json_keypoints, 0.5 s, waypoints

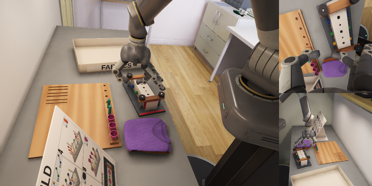R 484 -60 122, -1 -1 -100, -98 -22 1, 31, tips 0 -28 158, 30 121 160, 0 26 160, -30 125 157. Camera 367 574 588, 10 -77 -62, -96 -23 14
{"arm": {"points": [485.0, -58.8, 242.2, 508.7, -54.1, 122.0, 459.3, -65.1, 122.5], "thumb": [0.0, -28.0, 157.8], "index": [30.3, 121.2, 160.1], "middle": [0.0, 25.9, 160.0], "ring": [-30.3, 124.5, 157.1]}}

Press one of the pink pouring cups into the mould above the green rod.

{"arm": {"points": [513.2, 53.2, 224.1, 528.8, 70.5, 103.7, 494.6, 33.1, 104.5], "thumb": [0.0, -28.3, 158.1], "index": [30.3, 124.2, 157.2], "middle": [0.0, 26.8, 160.7], "ring": [-30.3, 124.6, 157.0]}}
